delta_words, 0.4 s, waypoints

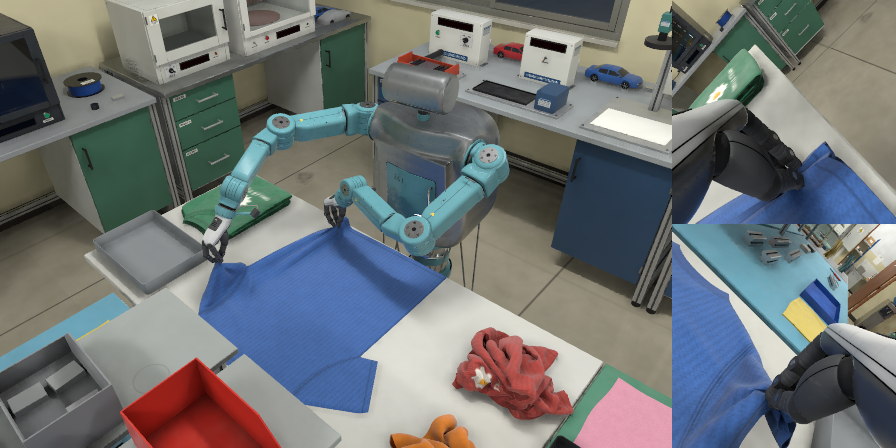R -405 1090 1288, -3 100 -6, -64 -7 -76, 0, tips 13 41 123, 21 43 123, 5 50 125. L -49 1157 1549, 0 100 -1, 71 -1 -70, 0, tips 15 -36 125, 22 -49 125, 4 -49 126. Base. Camera 1204, -3 60 80, 100 4 0

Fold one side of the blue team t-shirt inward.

R right 38 up 26 near 36 tipnear 1 ccw 1 tipleft 1 open 1t508537479i497480487m501487493 L right 11 up 9 near 11 tipaway 0t506457476i496527484m501514492 B500500500
